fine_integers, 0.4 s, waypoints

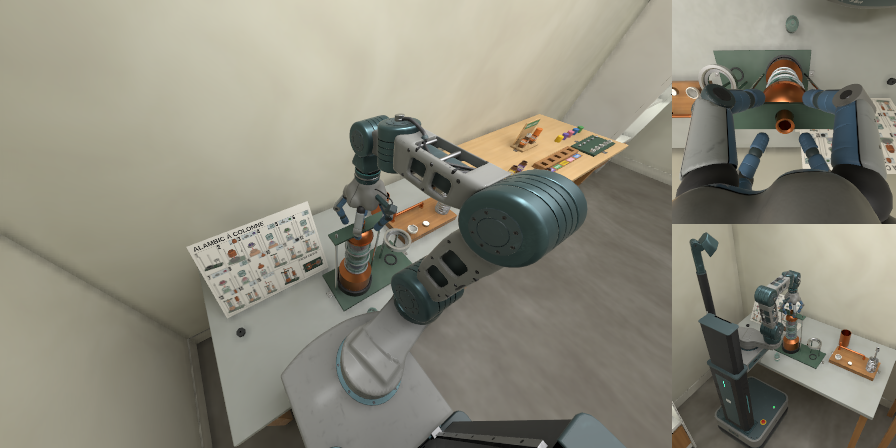R 343 -162 356, 0 0 -100, 72 70 0, 73, tips 0 -46 157, 46 0 157, 0 45 157, -45 0 157. Base. Camera 7 123 838, 57 -34 -75, -51 -86 0
34317,-16183,35597,-12183,-28923,1,7250,0,-4620,15734,4564,0,15718,0,4531,15710,-4540,0,15741,0,0,0

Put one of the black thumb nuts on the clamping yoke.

34274,-16058,40145,-12174,-28953,-7,7263,0,-4565,15792,4604,0,15792,0,4575,15783,-4593,0,15777,3,2,0
